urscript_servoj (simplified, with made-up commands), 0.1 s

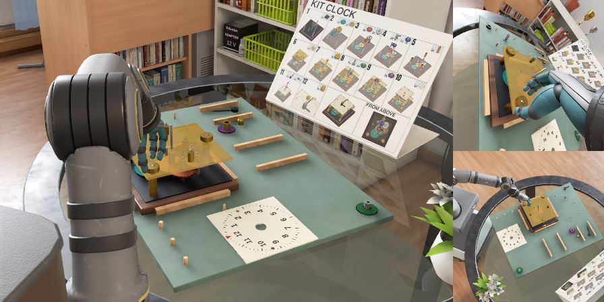R joints -35 17 -10 98 -22 34 40, 528 192 107, 0 0 -100, 100 2 0, 37, tips 13 15 105, 20 64 105, 6 64 105. Torso joints 229. Base. Camera -297 -236 649, 83 28 -49, 34 -94 3
servoj([-0.6051, 0.2898, -0.1755, 1.7075, -0.3805, 0.5851, 0.6955])
rq_move(139)
set_thumb([0.013, 0.015, 0.105])
set_index([0.020, 0.064, 0.105])
set_middle([0.006, 0.064, 0.105])
set_torso([0.229])
set_base([0.000, 0.000, 0.0000])

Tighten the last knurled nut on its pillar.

servoj([-0.6011, 0.2813, -0.1717, 1.6966, -0.3728, 0.6034, 0.6831])
rq_move(137)
set_thumb([0.013, 0.014, 0.105])
set_middle([0.006, 0.065, 0.105])
